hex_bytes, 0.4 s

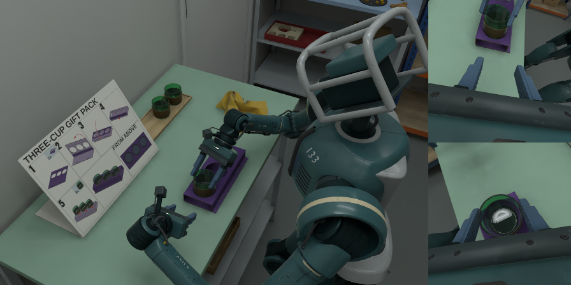R -31 976 862, -49 68 -54, -75 0 66, 67. L -84 939 703, 37 59 72, 90 -1 -45, 55. Base. Camera 1914, 0 69 72, 100 0 0

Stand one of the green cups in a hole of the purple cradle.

7BC8008458008008007A180080080080080080080C800800800
